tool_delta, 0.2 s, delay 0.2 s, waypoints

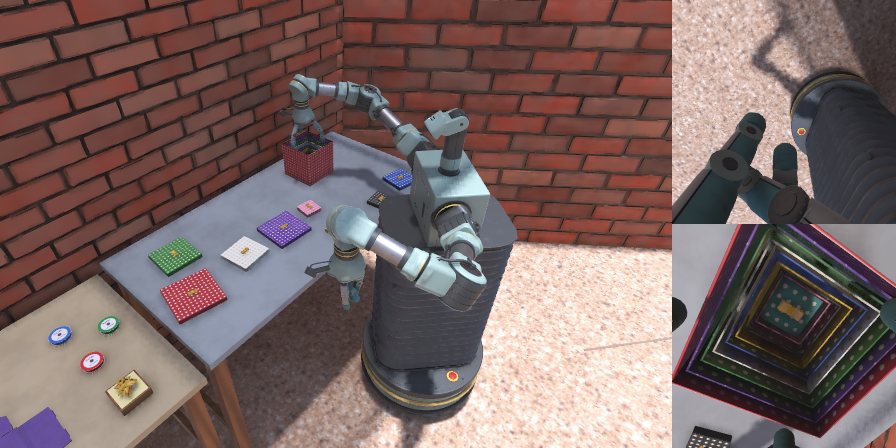R -141 929 1693, 3 100 3, 63 -5 78, 137, tips 0 -77 147, 66 38 147, -66 38 147. L 20 851 732, 0 100 0, -76 0 66, 32, tips 0 -34 130, 16 -14 157, -15 -7 155. Base. Camera 1936, 0 64 77, 100 1 0

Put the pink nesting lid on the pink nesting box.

R471470500501500501482t500509499i491495499m509495499 L500499500500500499501t500501501i500500500m500500500 B500500500
